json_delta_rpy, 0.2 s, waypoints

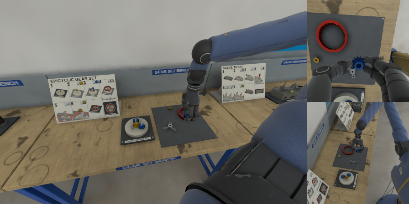R 435 -490 120, 0 0 -100, -92 39 0, 30, tips 0 -26 176, 15 26 178, -15 26 178. Head -33 37. Camera 126 -56 587, 67 -43 -60, -54 -84 0

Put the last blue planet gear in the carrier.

{"arm": {"position": {"x": 13.3, "y": 23.9, "z": 0.7}, "rotation": {"roll": 0.5, "pitch": -0.2, "yaw": 1.5}, "grip": 0.10, "thumb": {"thumb_x": 0.0, "thumb_y": 8.6, "thumb_z": -2.3}, "index": {"index_x": 0.0, "index_y": -6.2, "index_z": -1.5}, "middle": {"middle_x": 0.0, "middle_y": -7.8, "middle_z": -2.0}}}
